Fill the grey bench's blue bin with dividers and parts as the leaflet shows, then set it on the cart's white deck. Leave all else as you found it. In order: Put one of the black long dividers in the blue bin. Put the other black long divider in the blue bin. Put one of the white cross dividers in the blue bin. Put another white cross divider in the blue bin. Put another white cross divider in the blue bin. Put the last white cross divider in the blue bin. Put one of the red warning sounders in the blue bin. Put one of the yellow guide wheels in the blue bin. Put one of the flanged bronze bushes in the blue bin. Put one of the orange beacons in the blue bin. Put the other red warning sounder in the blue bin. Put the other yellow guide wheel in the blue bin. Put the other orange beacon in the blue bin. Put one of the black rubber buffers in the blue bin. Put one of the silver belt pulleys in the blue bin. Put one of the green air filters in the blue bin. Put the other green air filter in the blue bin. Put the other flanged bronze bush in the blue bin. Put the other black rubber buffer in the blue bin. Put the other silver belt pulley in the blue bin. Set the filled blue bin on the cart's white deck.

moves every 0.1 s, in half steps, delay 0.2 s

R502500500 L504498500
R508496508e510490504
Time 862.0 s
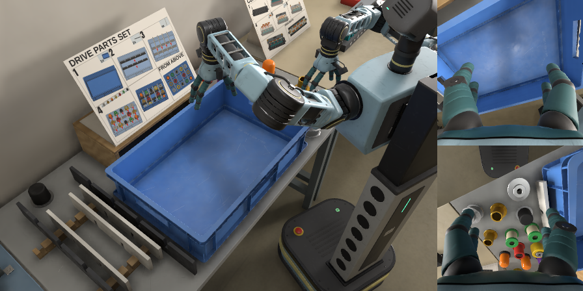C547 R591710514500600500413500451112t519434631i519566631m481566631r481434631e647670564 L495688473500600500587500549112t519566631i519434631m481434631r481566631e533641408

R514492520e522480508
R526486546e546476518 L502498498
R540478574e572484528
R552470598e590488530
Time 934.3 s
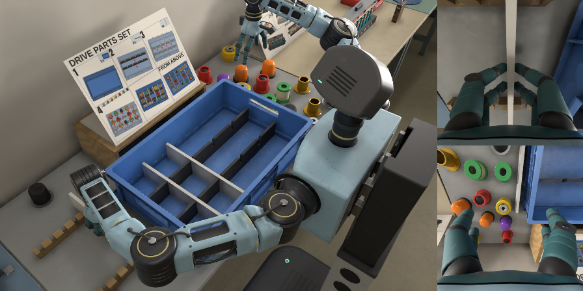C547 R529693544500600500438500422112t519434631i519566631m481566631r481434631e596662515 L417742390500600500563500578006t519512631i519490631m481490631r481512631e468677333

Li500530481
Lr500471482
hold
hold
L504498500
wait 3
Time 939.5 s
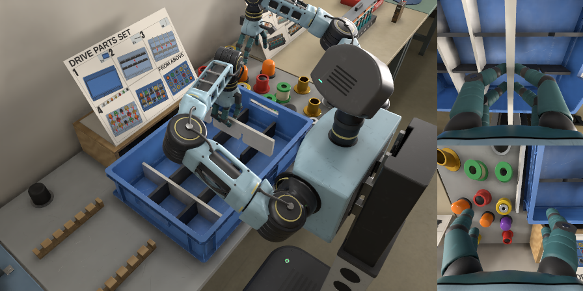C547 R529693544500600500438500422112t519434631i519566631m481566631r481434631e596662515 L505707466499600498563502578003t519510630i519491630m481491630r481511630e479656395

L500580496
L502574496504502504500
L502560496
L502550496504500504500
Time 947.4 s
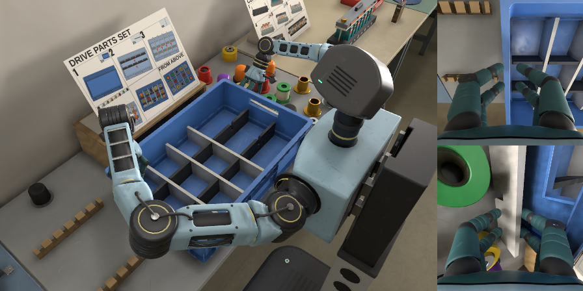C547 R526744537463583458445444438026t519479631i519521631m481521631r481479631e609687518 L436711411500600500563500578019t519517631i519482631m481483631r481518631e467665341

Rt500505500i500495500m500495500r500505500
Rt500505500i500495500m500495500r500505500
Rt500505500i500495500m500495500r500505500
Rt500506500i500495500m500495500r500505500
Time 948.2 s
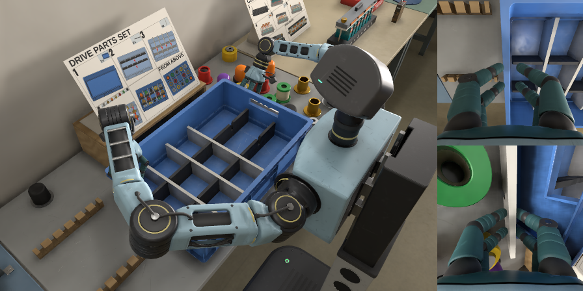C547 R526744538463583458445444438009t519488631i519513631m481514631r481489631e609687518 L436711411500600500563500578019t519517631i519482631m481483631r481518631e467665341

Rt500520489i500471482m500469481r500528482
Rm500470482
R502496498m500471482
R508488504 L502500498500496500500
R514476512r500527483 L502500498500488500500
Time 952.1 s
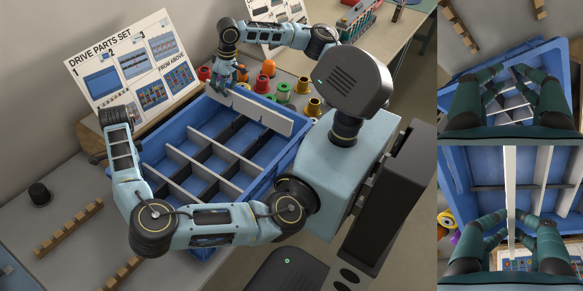C547 R503708504494600493437490423004t519491630i519510630m481511630r481491630e582666513 L436711411500600500456500590019t519517631i519482631m481483631r481518631e467664341

R504562498502500502500
R504550498t500518491i500471482
R504542498502502502500
R504538498
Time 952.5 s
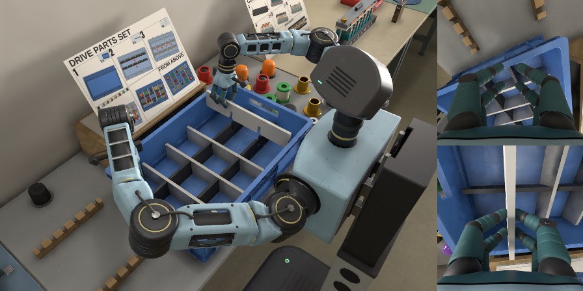C547 R503721504493600494438491422004t519491630i519510630m481511630r481491630e583670514 L436711411500600500456500590019t519517631i519482631m481483631r481518631e467664341

R504534500500500502500
R502534500500500502500
R502530500
R502526498
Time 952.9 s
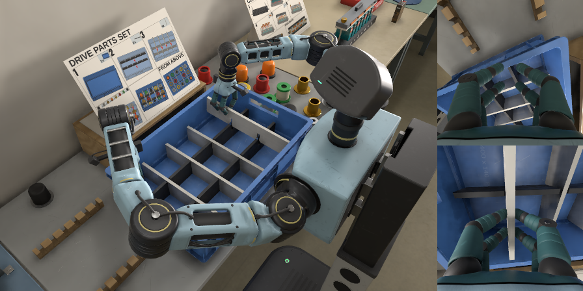C547 R503728504492600495437491423004t519490630i519510630m481511630r481491630e584673514 L436711411500600500456500590019t519517631i519482631m481483631r481518631e467664341

R502522498
R504522498
R504522498
R506524498
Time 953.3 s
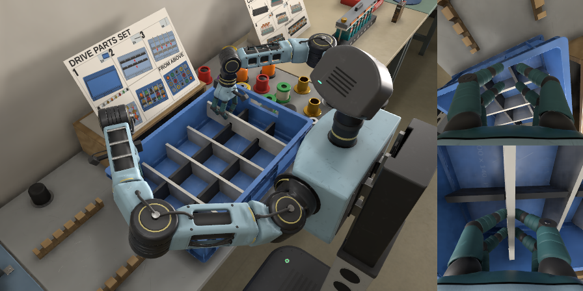C547 R503734504491599495437491423004t519490630i519510630m481511630r481491630e584675515 L436711411500600500456500590019t519517631i519482631m481483631r481518631e467664341

R506524498
R504526500498498498500
R500530502496498494500
R496532502494498492500
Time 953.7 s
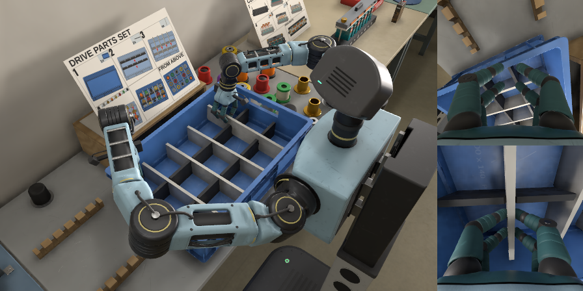C547 R503738503491599495437491423004t519490630i519510630m481511630r481491630e584677515 L436711411500600500456500590019t519517631i519482631m481483631r481518631e467664341

R498522502
R500510500e488502496
Re492496498
hold
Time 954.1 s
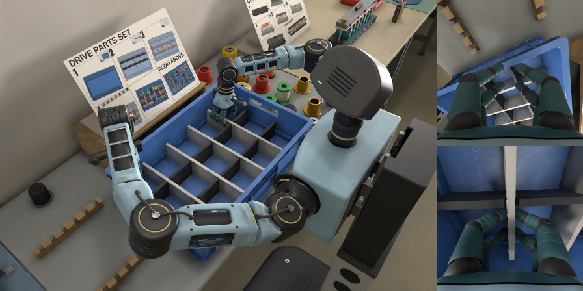C547 R503743504495600492437491423004t519490630i519510630m481511630r481491630e582679514 L436711411500600500456500590019t519517631i519482631m481483631r481518631e467664341

hold
hold
R502502500t500514494i500477487m500477488r500521488
R502500500500500502500t500505498i500492497m500492497r500508497
Rt500499500i500501500m500501500r500499500
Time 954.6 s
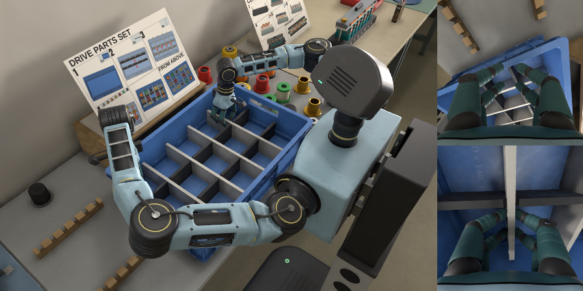C547 R503743504495600492438491422004t519490630i519510630m481511630r481491630e582679514 L436711411500600500456500590019t519517631i519482631m481483631r481518631e467664341

Rt500497500i500503500m500503500r500497500
R502500500t500496500i500504500m500504500r500496500
hold
hold
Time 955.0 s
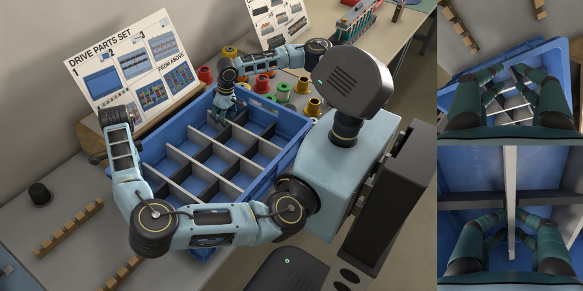C547 R503743504494600492438490422009t519488630i519513630m481513630r481488630e582679514 L436711411500600500456500590019t519517631i519482631m481483631r481518631e467664341

R504482500t500494500i500506500m500505500r500494500
R504464500t500482501i500518501m500517501r500481501
R506434506500506500500t500479501i500521501m500521501r500478501
R510408512500512500500i500517500
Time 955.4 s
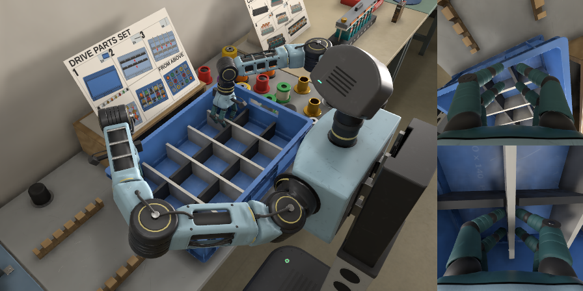C547 R503742504494600492438491422018t519483630i519517631m481517630r481484630e582678514 L436711411500600500456500590019t519517631i519482631m481483631r481518631e467664341

R520396528502522500500t500491500
R530400542502532498500e524456504
R536418552502542498500i500502500
R538436558500546498500
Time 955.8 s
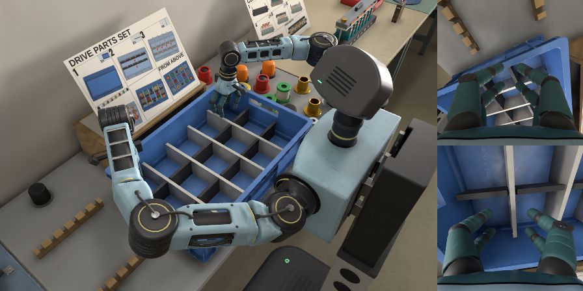C547 R505724508493600494429491430056t519463631i519536631m481536631r481464631e586672515 L436711411500600500456500590019t519517631i519482631m481483631r481518631e467664341

R538456558500546498500r500499500
R538468558502546496500
R538476558502546496500
R538482558502546496500
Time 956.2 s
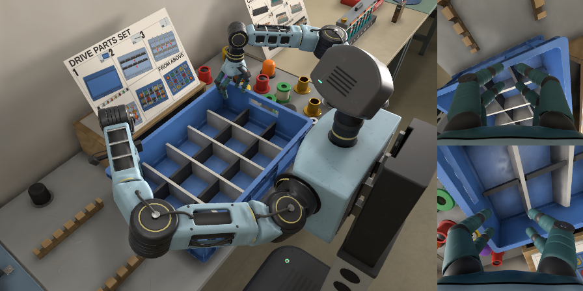C547 R512715518493600496412492453058t519463631i519537631m481537631r481463631e592668516 L436711411500600500456500590019t519517631i519482631m481483631r481518631e467664341

R538486558502546498500
R538492556500546498500
R538494556500546498500
R540498558500546498500e518496502
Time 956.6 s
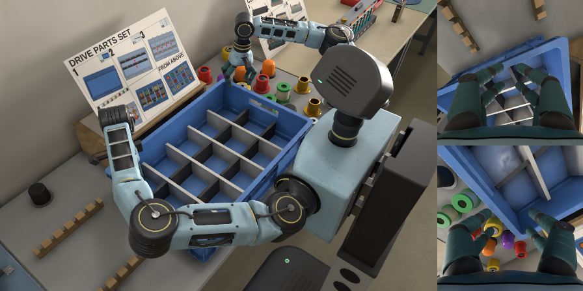C547 R517713527494600498403494476058t519463631i519537631m481537631r481463631e596668517 L436711411500600500456500590019t519517631i519482631m481483631r481518631e467664341

R542506562502546498500e520498502
R546516568502548496500e518502502
R548528576500546496500
R552538582500546496500
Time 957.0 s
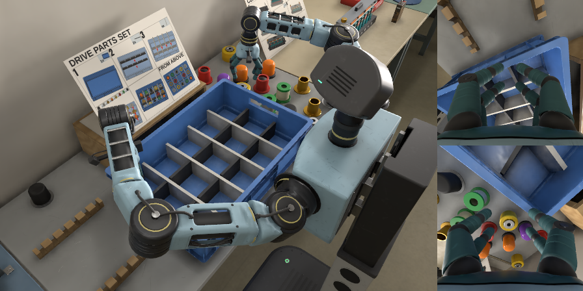C547 R525713540495600500400495508058t519463631i519537631m481537631r481463631e601668517 L436711411500600500456500590019t519517631i519482631m481483631r481518631e467664341

R554544586500546496500
R556546586500546496500
R556548586500546496500
R554552584500544498500
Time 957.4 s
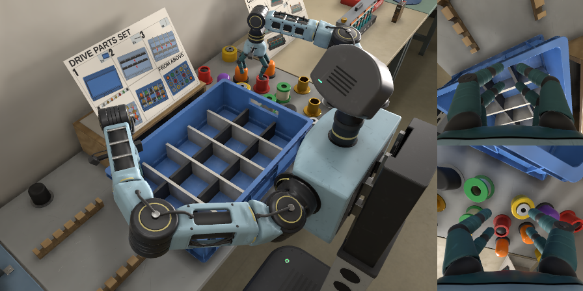C547 R533720553498600500405498532058t519463631i519537631m481537631r481463631e603670518 L436711411500600500456500590019t519517631i519482631m481483631r481518631e467664341

R548552574502540498500
R542548562502534498500
R530540542502524498500
R518530524502514498500
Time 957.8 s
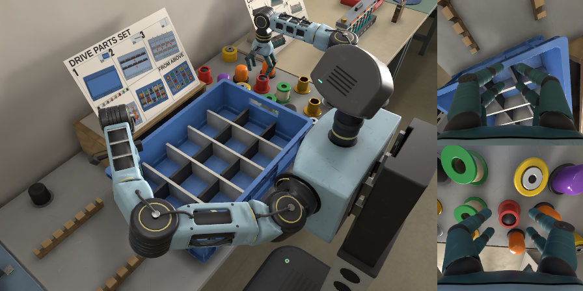C547 R542729567499600499417500556058t519463631i519537631m481537631r481463631e602674518 L436711411500600500456500590019t519517631i519482631m481483631r481518631e467664341

R508518510
hold
hold
hold
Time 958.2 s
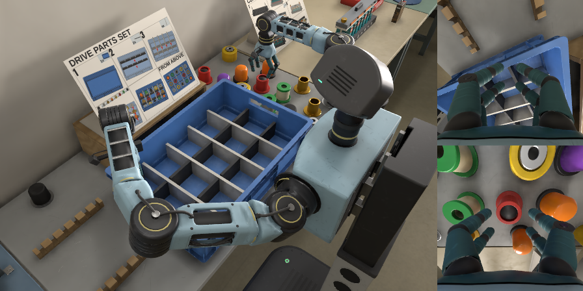C547 R545734572500600500422500563058t519463631i519537631m481537631r481463631e600676518 L436711411500600500456500590019t519517631i519482631m481483631r481518631e467664341

hold
hold
hold
R500498496
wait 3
R504508496e496496500
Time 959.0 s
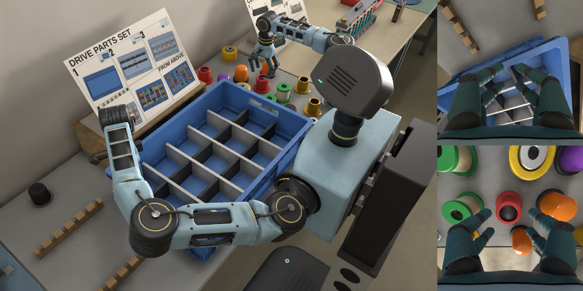C547 R545734572500600500422500563058t519463631i519537631m481537631r481463631e600676518 L436711411500600500456500590019t519517631i519482631m481483631r481518631e467664341

R506522492
R506540494
R504550496
R502546498
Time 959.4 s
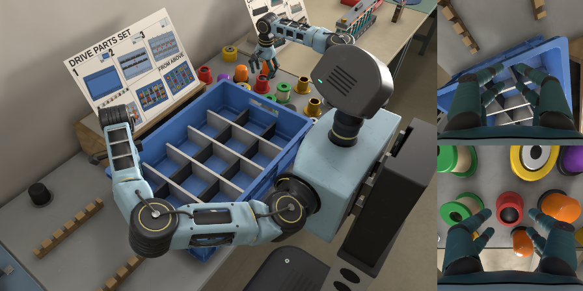C547 R546738571500600500422500563058t519463631i519537631m481537631r481463631e601677518 L436711411500600500456500590019t519517631i519482631m481483631r481518631e467664341

R502532498
R502518496
R502506496
hold
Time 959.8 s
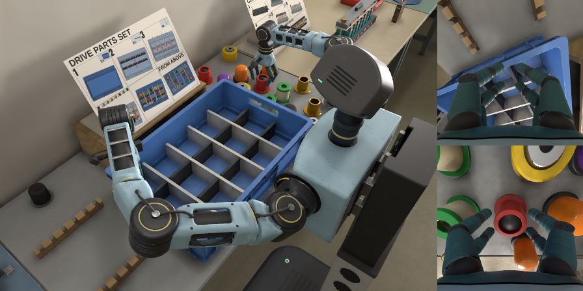C547 R546745571500600500422500562058t519463631i519537631m481537631r481463631e600679518 L436711411500600500456500590019t519517631i519482631m481483631r481518631e467664341

hold
R500500498t500506500i500494500m500494500r500506500
R500502498t500512500i500488500m500488500r500512500
Rt500512500i500488500m500488500r500512500
R502500498
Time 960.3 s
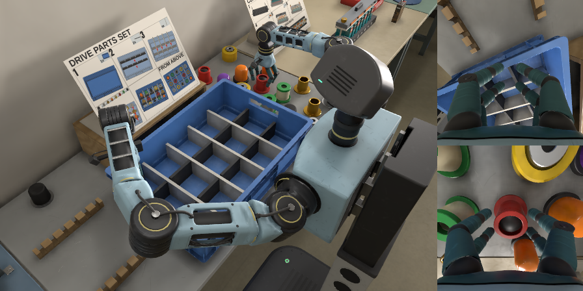C547 R546745571500600500422500562057t519464631i519536631m481536631r481464631e601679518 L436711411500600500456500590019t519517631i519482631m481483631r481518631e467664341

Rt500506498i500490497m500490497r500510497
Rt500515495i500477492m500478492r500521493
Rt500523491i500466485m500466485r500532486
R502496498t500516495i500475492m500476492r500523492
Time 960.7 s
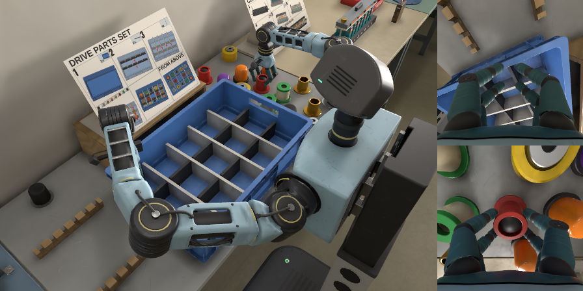C547 R546745571500600500422500562039t519473631i519528631m481527631r481474631e600680518 L436711411500600500456500590019t519517631i519482631m481483631r481518631e467664341

R502482498t500514496i500477493m500478493r500521493
R502464496
R498432490t499514496i500477492
R494404480
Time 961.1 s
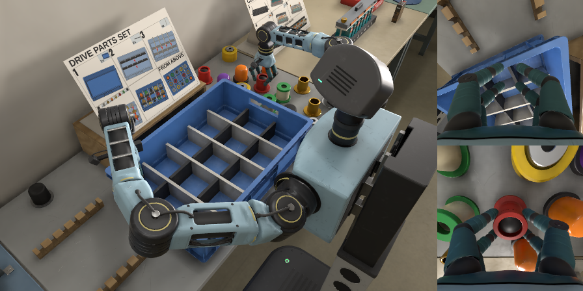C547 R546744571500600500422500562036t519474630i519527631m481526631r481475631e601679518 L436711411500600500456500590019t519517631i519482631m481483631r481518631e467664341

R488386460t499516495i500473490m500474490r500525491
R484384440t499518494i500470488m500471488r500528489e518456498
R476394418t499521493i500467486m500468486r500531487e520460496
R470406402e514466496
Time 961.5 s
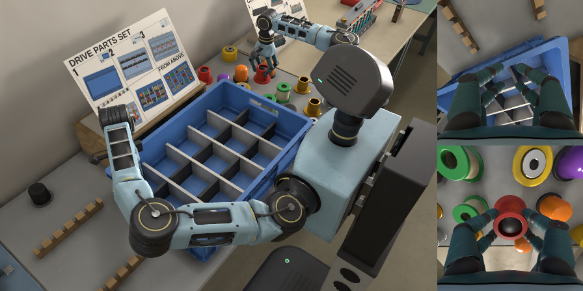C547 R544728567500600501422500562036t519474630i519527631m481526631r481475631e603675518 L436711411500600500456500590019t519517631i519482631m481483631r481518631e467664341

R464422390e508474496
R462436382e502478496
R462450376e496478496
R460458372
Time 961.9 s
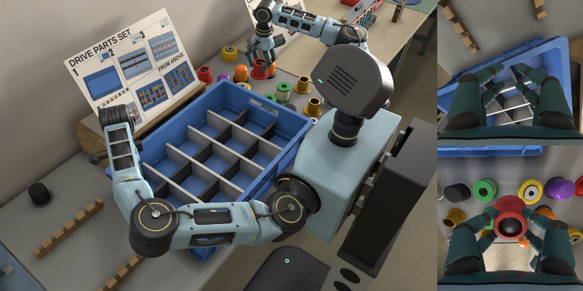C547 R538711548500600501422499562036t519475630i519526631m481526631r481475630e608667517 L436711411500600500456500590019t519517631i519482631m481483631r481518631e467664341

R458466370
R458472368
R458474368
R460476366
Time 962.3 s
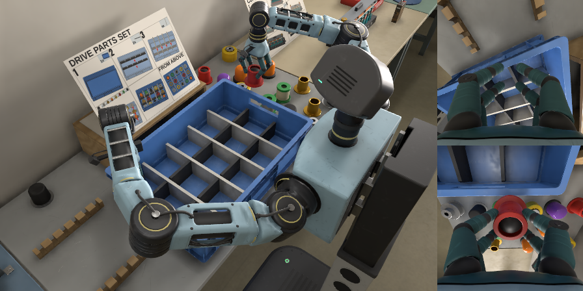C547 R531705529500600501422499563036t519475630i519526631m481526631r481475630e606665517 L436711411500600500456500590019t519517631i519482631m481483631r481518631e467664341

R458482366e448478490
R458490366e442476486
R460504368e438480484
R460520372e434490484
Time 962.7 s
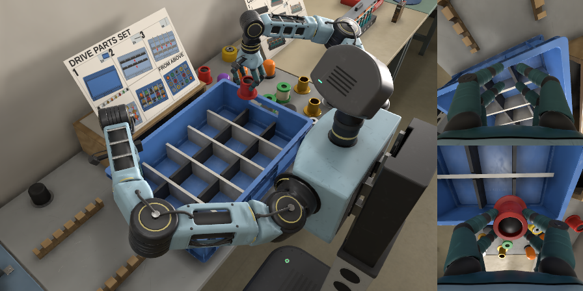C547 R523702506500600501422499563036t519475630i519526631m481526631r481475630e599662516 L436711411500600500456500590019t519517631i519482631m481483631r481518631e467664341

R464548382e434502484
R470574400e442516488
R480588428e454526492
R490588456e472530498
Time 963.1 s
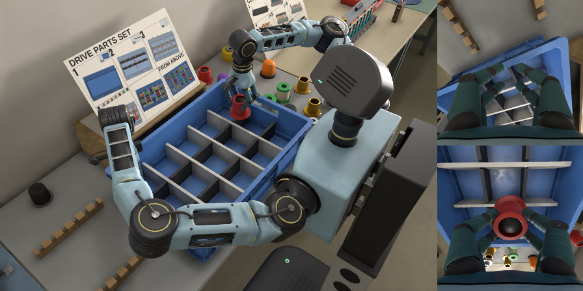C547 R516707485501600501422500563036t519475630i519526631m481526631r481475630e588659513 L436711411500600500456500590019t519517631i519482631m481483631r481518631e467664341

R498570478
R502548490
R502524496
R502510498
